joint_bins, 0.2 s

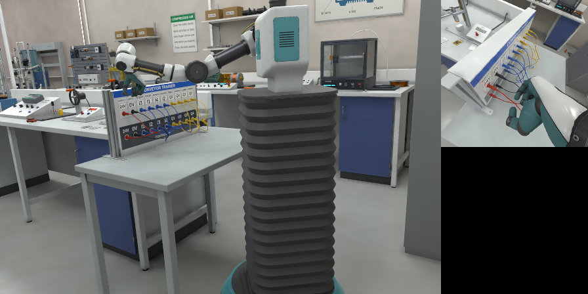R joints 60 -4 47 -35 -109 127, 628 -296 1083, 38 -5 -93, -59 -79 -20, 9, tips 18 30 106, 18 64 108, 6 44 75, -10 40 66, -21 39 60. Torso joints 432. Base. Camera 337 1447 1256, -6 -97 -25, -100 8 -6

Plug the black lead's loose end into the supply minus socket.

133 125 121 128 128 142 24 128 128 128 128 128 128 128 128 128 128 128 128 128 128 128 128 128 128 128
